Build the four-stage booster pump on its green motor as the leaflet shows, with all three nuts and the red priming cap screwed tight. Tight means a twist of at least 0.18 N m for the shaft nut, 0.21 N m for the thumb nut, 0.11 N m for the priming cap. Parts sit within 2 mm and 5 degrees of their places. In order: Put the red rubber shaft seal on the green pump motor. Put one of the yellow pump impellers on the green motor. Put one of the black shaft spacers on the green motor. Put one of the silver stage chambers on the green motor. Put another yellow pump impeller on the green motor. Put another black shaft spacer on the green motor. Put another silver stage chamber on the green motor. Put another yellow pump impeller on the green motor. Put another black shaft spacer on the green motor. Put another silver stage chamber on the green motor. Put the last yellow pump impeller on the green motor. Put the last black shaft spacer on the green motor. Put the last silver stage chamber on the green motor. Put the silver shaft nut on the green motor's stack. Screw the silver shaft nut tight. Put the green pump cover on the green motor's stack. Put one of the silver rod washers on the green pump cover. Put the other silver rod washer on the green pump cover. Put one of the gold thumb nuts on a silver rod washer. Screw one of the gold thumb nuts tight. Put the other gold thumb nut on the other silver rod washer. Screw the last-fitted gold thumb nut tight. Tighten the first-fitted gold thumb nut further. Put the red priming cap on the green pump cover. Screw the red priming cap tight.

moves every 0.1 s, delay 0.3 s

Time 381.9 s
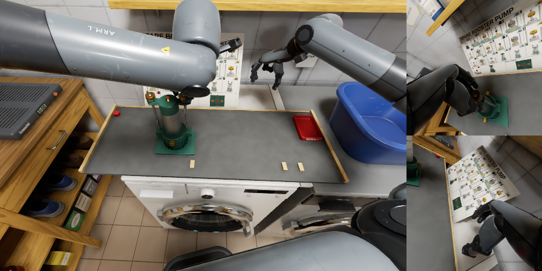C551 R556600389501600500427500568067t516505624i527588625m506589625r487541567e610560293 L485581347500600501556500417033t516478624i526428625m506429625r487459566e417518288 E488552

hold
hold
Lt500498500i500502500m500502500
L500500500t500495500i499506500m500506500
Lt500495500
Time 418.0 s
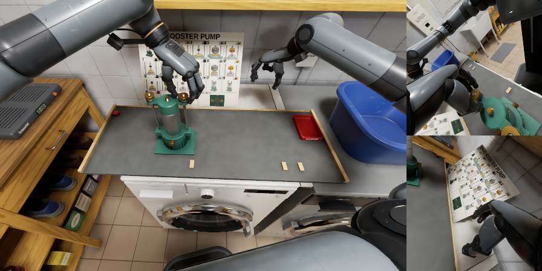C551 R556599389500600500427500568067t516505624i527588625m506589625r487541567e610559292 L485581347499600499404500529033t516478624i526428625m506428625r487460566e406544291 E488552

L502499500501456500500
L501500499501456500500
L501500499501456499500e499482493
L501499500501469499500
L501499501501487500500
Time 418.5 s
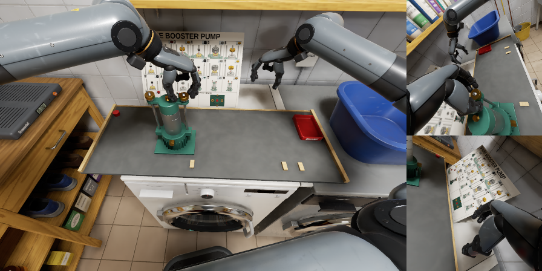C551 R556599389500600500427500568067t516505624i527588625m506589625r487541567e610559293 L485581347499600500414499449033t516478624i526428625m506428625r487460566e394536280 E488552

L500501501500497500500
hold
hold
L500499499
L500499499
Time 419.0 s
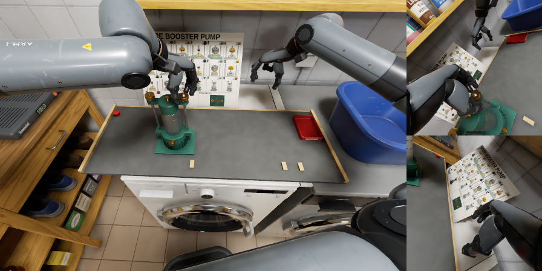C551 R556599389501600500427500568067t516505624i527588625m506589625r487541567e610560293 L485581347500600500445500416033t516478624i526428625m506428625r487460566e394531278 E488552

L499499499
hold
hold
L500500499
hold
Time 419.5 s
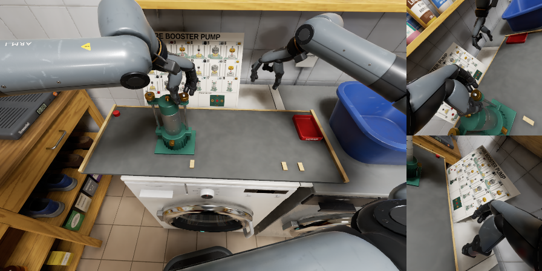C551 R556599389501600500427500568067t516505624i527588625m506589625r487541567e610560293 L485581347501600500445500416033t516478624i526428625m506428625r487460566e394531278 E488552

Lt500495500i500504500m500504500
L501500500t500494500i500505500m500505500
L502501501i500505500m500505500
Lt500495500i500505500m500506500
Lt501500500i500505500m500505500
Li500505500m500506500
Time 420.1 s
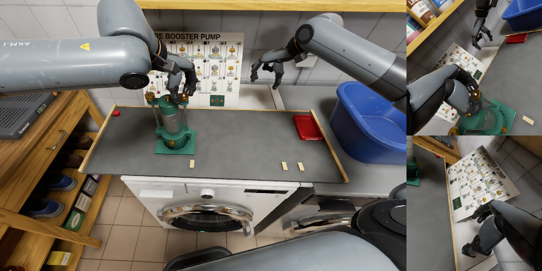C551 R556599389501600500427500568067t516505624i527588625m506589625r487541567e610559293 L485581347501600500445500416027t516475624i526431625m506431625r487460566e394531278 E488552

L500500500500501500500t501494499i500502500m500502499
L500500499500505500500t501486496i500505498m500504497r500500498
L500500499500512500500t502479494i499507497m500507496r500500497
L500500499500523500500t502480494i499509497
L500500500500532500500m500508497r500500497
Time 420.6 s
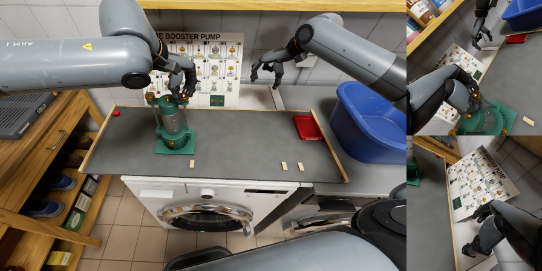C551 R556599389501600500427500568067t516505624i527588625m506589625r487541567e610559292 L485581347500600500445500417021t517474624i525436625m506437625r487460566e394531278 E488552

L501500500500535500500i499510497r500500497
L501499500500531500500
L501499500500518500500r500500497
L501499499500506500500
L501499499
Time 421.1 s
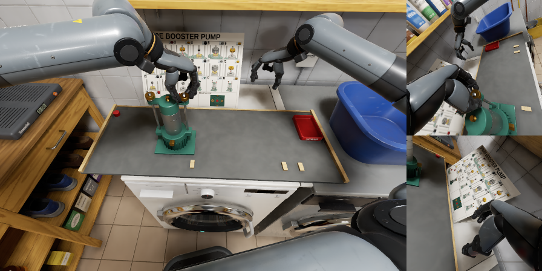C551 R556599389501600500427500568067t516505624i527588625m506589625r487541567e610559293 L485581347500600500414500449018t517471623i525435625m506437624r487460562e394535280 E488552

Lt500482494r500499498
Lt501475492i499513496m500510496
Lt503463483i498520492m500516492r500499499
L501499499500505500500t504460481i498521492m500518491r500499499
L501499500500518500500i498522492m500519491e507504507
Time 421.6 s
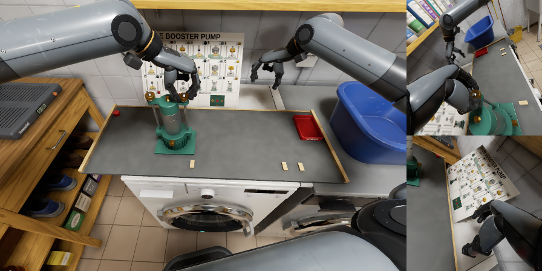C551 R556599389501600500427500568067t516505624i527588625m506589625r487541567e610559292 L485581347500600500407500463018t517471623i525435625m506437624r487459558e395538281 E488552

L501499500500529500500r500499499
L501499500500533500500
L500500500500535500500
L500500500500535500500
L501500500500535500500e530505520
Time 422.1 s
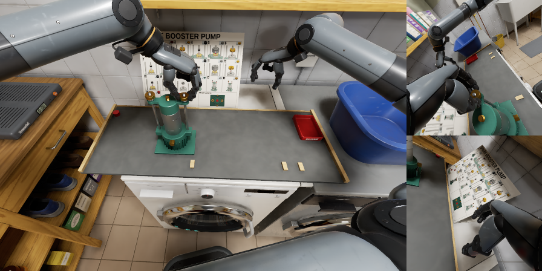C551 R556599389501600500427500568067t516505624i527588625m506589625r487541567e610559293 L485581347500600500400500492017t515471623i525436625m506438624r486458557e398540284 E488552

L501499500500535501500
L501499499500530501500
L501499499500518500500
hold
hold
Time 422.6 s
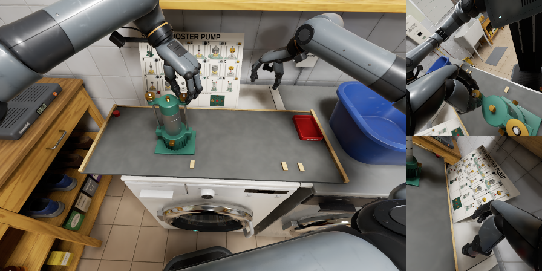C551 R556599389501600500427500568067t516505624i527588625m506589625r487541567e610559292 L485581347500600500415500553017t516470623i525436625m506438624r486458557e412545294 E488552

hold
L500499499500500501500t502472490i499515495m500511495
Lt500493498i500504499m500503499
Lt500501500i500499500m500499500
Lt500501500i500499500m500499500
Lt499501500i500498500m500498500
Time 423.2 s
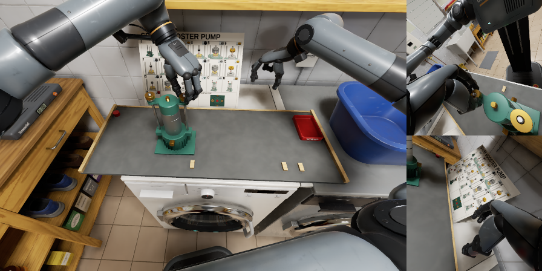C551 R556599389501600500427500568067t516505624i527588625m506589625r487541567e610559292 L485581347501600500421501562017t517471623i525436625m506439624r486458557e416545296 E488552

Lt500501500i500498500m500498500
Lt499505500i501494500m500493500r500501502
Lt499506500m500491500r500501505
Lt499504500i500497500r500501505
Lt500501500m500497500r500501506
Lr500501505
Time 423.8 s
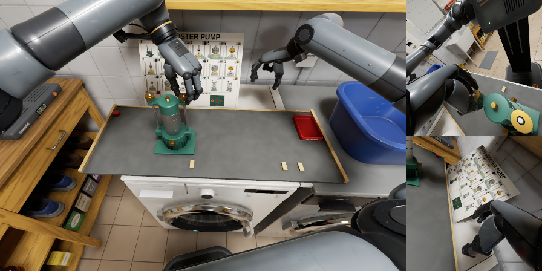C551 R556599389501600500427500568067t516505624i527588625m506589625r487541567e610560293 L485581347500600500421500562028t517476624i526430625m506433625r487458558e416545296 E488552

Lm500501500r500501504
L500500500500494500500
L500500500500477500500r500500501
L500500499500462500500r500500501e465494481
L499500499500455500500
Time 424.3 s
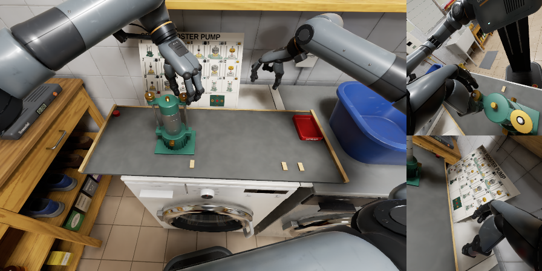C551 R556599389501600500427500568067t516505624i527588625m506589625r487541567e610560292 L485581347500600500421500561033t517479624i526429625m506428625r487460566e416545296 E488552

L499499499501453500500
L501499499501453499500e471482475
L502499499501460499500
L501499499500478499500
L501499499500493499500
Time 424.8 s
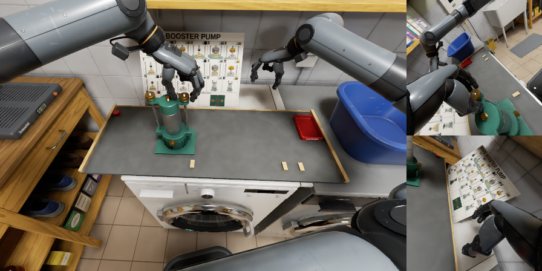C551 R556599389501600500427500568067t516505624i527588625m506589625r487541567e610559293 L485581347499600500400499491033t517479624i526429625m506428625r487460567e401542287 E488552

hold
hold
L500500500
Lt500498500i500503500m500501500
Lt500494500i499506500m500505500
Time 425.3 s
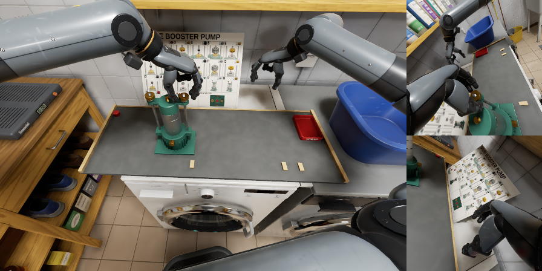C551 R556599389501600500427500568067t516505624i527588625m506589625r487541567e610560292 L486581347500600500407500463033t517479624i526429625m506428625r487460567e395537281 E488552

Li499507500
Lt500494500i499507500m500505500
Lt500500499i499507500m500505500
L500500500i500502499m500505500
Lm500505500
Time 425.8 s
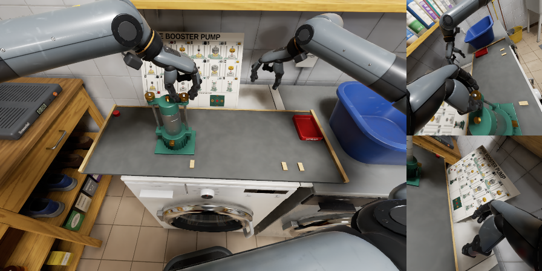C551 R556599389501600500427500568067t516505624i527588625m506589625r487541567e610560293 L486581347500600500407500463024t517475624i525435625m506433625r487460567e395537281 E488552

Lt500497500i500505499m500501500
L499500500500501500500t502480495i499513497m500507497r500500498
L499500499500512500500t503468489i498519494m500512493r500500497
L499500500500525500500m500513493
L499500500500532500500t503469488i498521492m500514493r500500497e516511516
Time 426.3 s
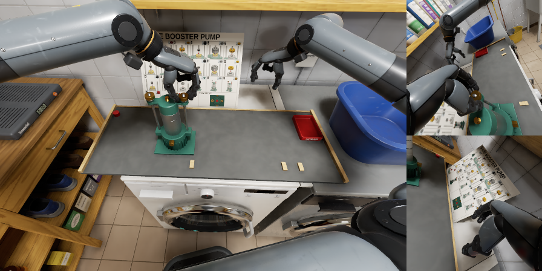C551 R556599389501600500427500568067t516505624i527588625m506589625r487541567e610560292 L486581347500600500407500464021t517475624i525437625m506437625r487460567e395537281 E488552

L499500499500534500500m500513494r500500497
L499499499500535500500t502467487i498523491m500514494r500500497
L499499499500535500500t502464484i498525490m500516493r500500497
L499500499500534501500t502462482i498526489m500517492r500500497e529503517
L499500499500533501500t501462482
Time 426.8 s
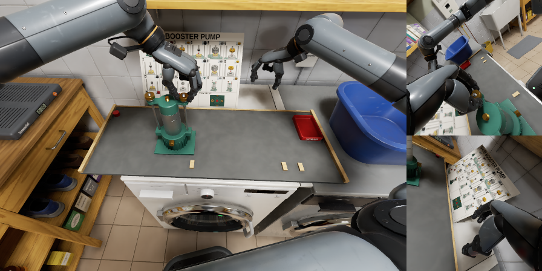C551 R556599389501600500427500568067t516505624i527588625m506589625r487541567e610559292 L485581347501600500401501513016t519471623i525437626m506439623r487460562e401542287 E488552

L499499498500524500500i498527488r500499498
L499499498500511500500
Lt498462482r500499499
hold
Lt499466486i498524490m500514493r500499499
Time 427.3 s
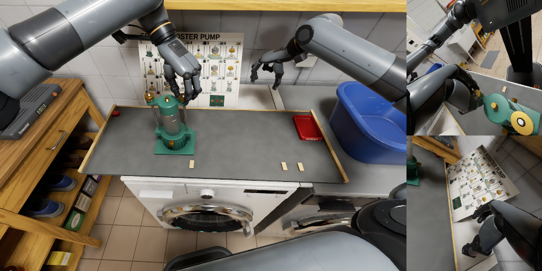C551 R556600389500600500427500568067t516505624i527588625m506589625r487541567e609559292 L485581347501600499421501561015t521471623i525437626m506440624r487459558e415545295 E488552

Lt498483495i499511497m500507497
Lt501500500i500499500m500499500r500501500
Lt500501500i500499500r500501501
L498500499t500501500i500499500m500498500
Lt499501500i500499500m500498500
Lt499503500i500497500m500496500
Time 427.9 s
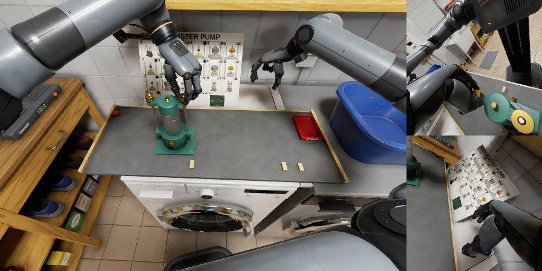C551 R556600389500600500427500568067t516505624i527588625m506589625r487541567e610560292 L485581347500600499421501562017t522472623i525436626m506440624r487458557e416545296 E488552

Lt497507500i501491499m500491500r500501504
Lt496506500i501493499m500490500r500501506
Lt497502500i500496499m500493500
Lt498499500m500498500r500500505
L500500500501486500500i500501500m500501500
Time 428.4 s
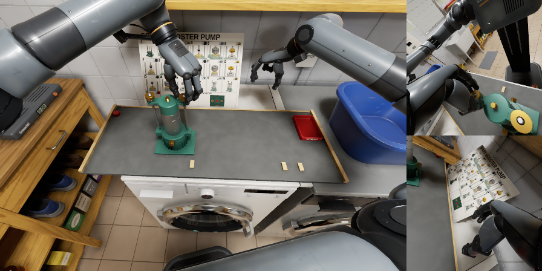C551 R556599389501600500427500568067t516505624i527588625m506589625r487541567e610560293 L485581347500600499421501562027t521476624i525432626m506434624r487459559e416545296 E488552

L500500500501468500500t499499500e469495484
L499499499500457500500r500500501
L499498499500454500500
L500499499500453499500e468484474
L502500500501454499500
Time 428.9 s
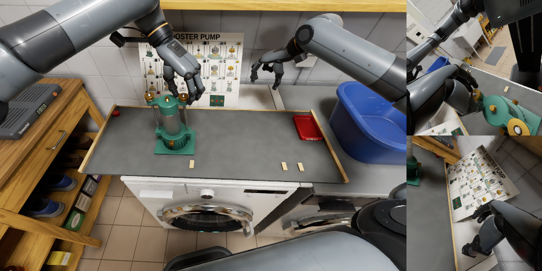C551 R556600389500600500427500568067t516505624i527588625m506589625r487541567e610560292 L485582347500600500410500543033t517478624i526428625m506428624r487460566e409544293 E488552

L502499500501467499500
L501499499
L500500499500497499500
hold
hold
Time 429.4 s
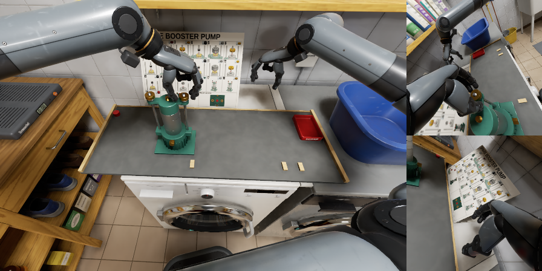C551 R556599389500600500427500568067t516505624i527588625m506589625r487541567e610559293 L485581347500600500406500466033t517478624i526428625m506428624r487460566e396536282 E488552

hold
hold
L500500500
L500501501
hold
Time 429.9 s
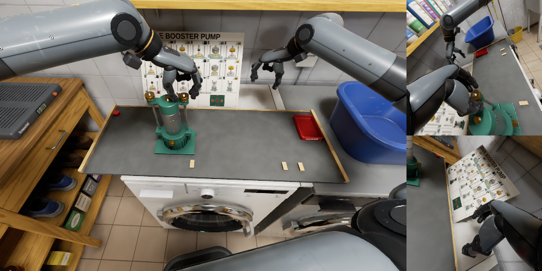C551 R556599389501600500427500568067t516505624i527588625m506589625r487541567e610559292 L485581347501600500407501463033t517478624i526428625m506428624r487460566e395536281 E488552

hold
hold
L500499499t500496500i500505500m500503500
L499498499t500495500i499506500m500504500
Li499506500m500504500
Lt500496500i499506500m500504500
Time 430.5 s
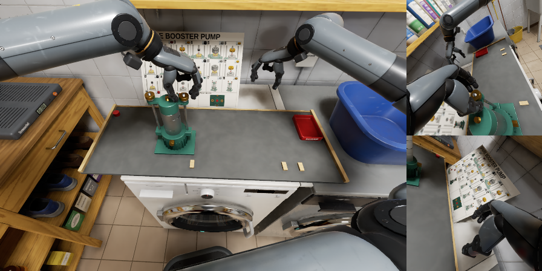C551 R556599389501600500427500568067t516505624i527588625m506589625r487541567e610559293 L485581347501600500407501463033t517478624i526428625m506428624r487460566e395536281 E488552

Lt500496500i500501499m500504500
L500500500t500501500i500501499m500504500
Lm500505500
L500500500500504501500m500505500
L500500500500516501500t500490498i500504499m500503499
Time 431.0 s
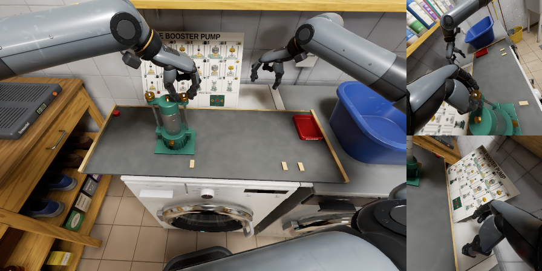C551 R556599389501600500427500568067t516505624i527588625m506589625r487541567e610559293 L485581347501600500407501463022t517473624i525434625m506434624r487460566e395536281 E488552

L500500500500528500500t502476493i499510497m500508496r500500498
L499500500500533499500t504465486i499517494m500514492r500500497e516512516
L500500499500534500500t503468487
L501500498500534500500t501466485i498519493m500516492r500500497
L501499498499535500500t499464482i498522492m500517491r500500497
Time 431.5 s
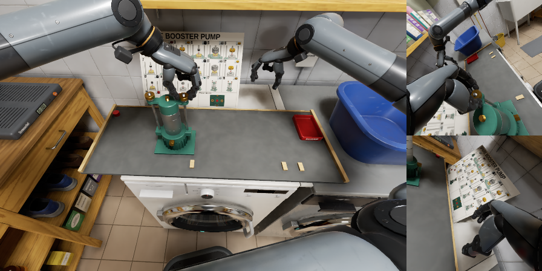C551 R556599389501600500427500568067t516505624i527588625m506589625r487541567e610559292 L485581347500600500400500491018t519471623i525435624m506437624r487460565e398539284 E488552

L500499498500535500500i498521492
L500499500500532501500t496464482r500500497e530499514
L500499499500520501500
L500499499500508500500
Lt494464482r500499498
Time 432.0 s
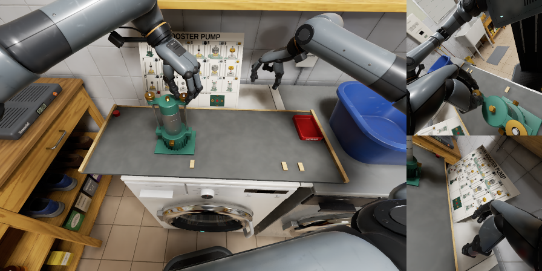C551 R556599389501600500427500568067t516505624i527588625m506589625r487541567e610559292 L485581347501600500414501552015t524469623i525435624m506438623r487460561e411545293 E488552

hold
Lt498473489i499515495m500513495
Lt498490497i500505498m500505498r500501501
Lt500501500i500499500m500500499
Lt500501500i500499500m500499500
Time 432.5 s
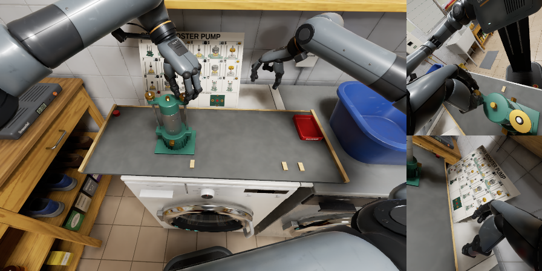C551 R556599389501600500427500568067t516505624i527588625m506589625r487541567e610559292 L485581347501600500421501561015t523469623i525435624m506438623r487459558e416544296 E488552

Lt499501500i500499500m500498500
Lt499501500i500498500m500498500
L500500500t498506500i501494500m500494500r500500501
Lt495508500m500493500r500500504
Lt493507500i500497500m500494501r500500505
Lt495503500m500498501r500500505
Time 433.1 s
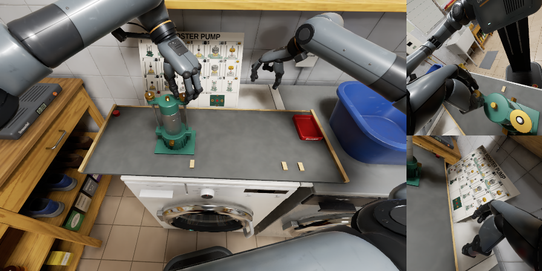C551 R556599389501600500427500568067t516505624i527588625m506589625r487541567e610559293 L485581347500600500421500562022t524472623i525432624m506435624r487460559e416544296 E488552

L500500500500497500500t497500500r500500504
L500500500500481500500
L499500499500464501500
L498500499500455500500e461492477
L499500499500453499500
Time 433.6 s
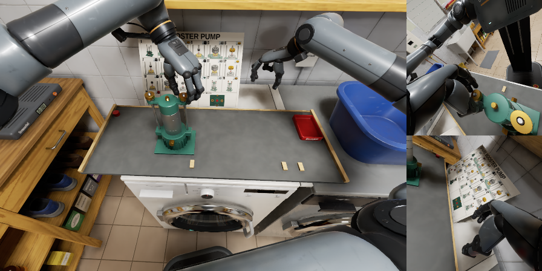C551 R556599389500600500427500568067t516505624i527588625m506589625r487541567e610559292 L485581347500600500418500558034t518479623i526428624m506429625r487460566e415544296 E488552

L500499499500453499500
L501499499501457499500e478479477
L502499499501473499500
hold
hold
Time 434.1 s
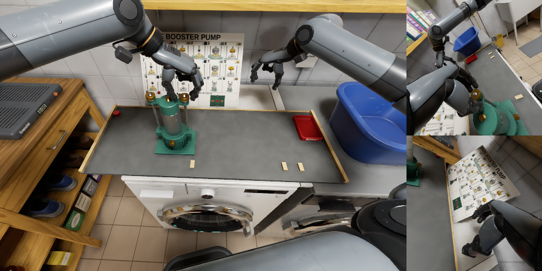C551 R556600389501600500427500568067t516505624i527588625m506589625r487541567e610560293 L485581347500600499402500478033t517478623i526428624m506429625r487460566e398540285 E488552

hold
L500501500500500500500
L500500499
hold
hold
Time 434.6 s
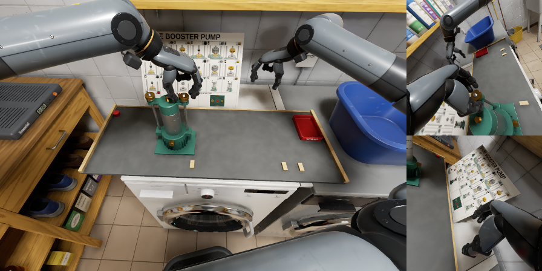C551 R556599389501600500427500568067t516505624i527588625m506589625r487541567e610560292 L485581347501600500407501464033t517478623i526428624m506429625r487460566e395535281 E488552

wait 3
Lt499496500i500503500m500505500
Li500504500
Lt500496500m500505500
Lt500496500i500504500m500505500
Lt500501500i500504500m500505500
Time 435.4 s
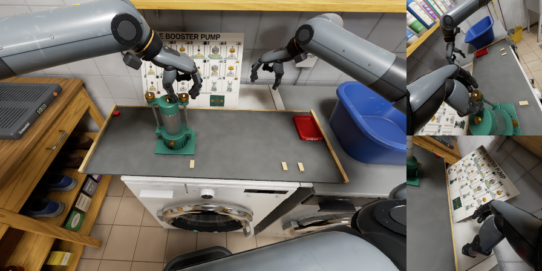C551 R556599389501600500427500568067t516505624i527588625m506589625r487541567e610560293 L485581347500600500407500463032t517478623i526429624m506430625r487460566e395535281 E488552

Li500504500m500505500
Li500504500m500500499
Li500504500
Li500502500
L499500500500501500500t501487497i500505498m500507498
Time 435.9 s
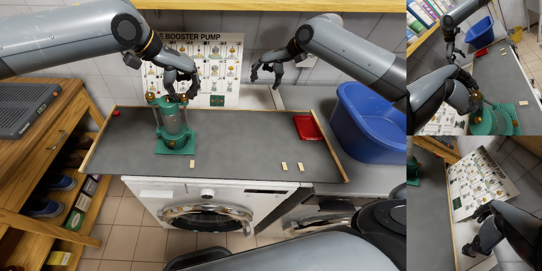C551 R556599389501600500427500568067t516505624i527588625m506589625r487541567e610560293 L485581347501600500407501463023t517475623i525435624m506436625r487460566e395535281 E488552

L499500500500507500500t502476493i499510496m500513496r500500497
L499500500500519500500t502479494m500511496
L500500500500530500500t502477493i499512496m500512495r500500497
L500500499500534500500t503474491i499515495m500514494r500500497
L500500498499534500500t502472489i499517494r500500497e523509519
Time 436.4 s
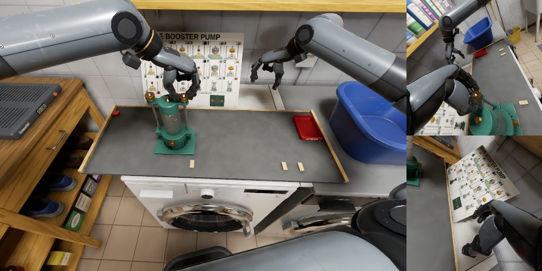C551 R556599389501600500427500568067t516505624i527588625m506589625r487541567e610560293 L485581347500600500405500468019t517473623i525437624m506438624r487460566e395536281 E488552

L500499498500534501500t502468487i498519493m500513494r500500497
L499499498500535501500t500465485i498522492m500514493r500500497
L499499497500535500500t499464483i498523491
L499499496500529500500t496465484r500499498
L499499496500516501500i498524490
